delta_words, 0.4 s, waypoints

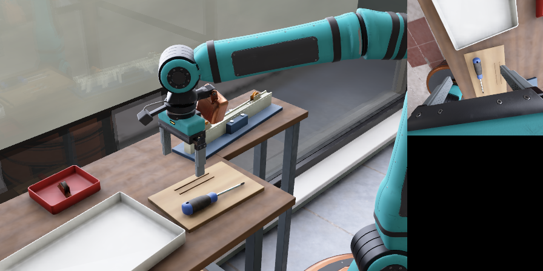R -56 639 990, 0 100 0, -65 0 76, 110. Camera 817, -1 50 86, 100 1 0

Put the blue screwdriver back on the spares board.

done
